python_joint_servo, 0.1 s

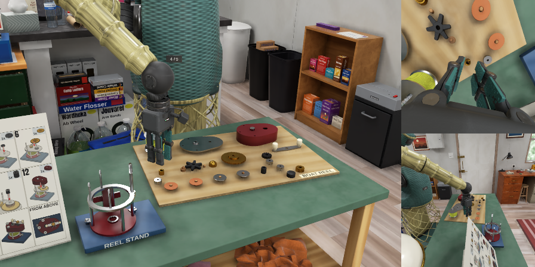R joints 122 19 44 105 -63 -53 7, 707 -28 74, -1 0 -100, 84 -54 0, 26. Torso joints 550. Camera 1755 49 631, -91 3 -42, 3 100 2
arm.servo_j([2.132, 0.331, 0.767, 1.831, -1.097, -0.931, 0.115])
arm.gripper.move(0.026)
torso.move(0.550)

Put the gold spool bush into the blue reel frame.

arm.servo_j([2.128, 0.329, 0.759, 1.835, -1.101, -0.912, 0.154])
torso.move(0.551)
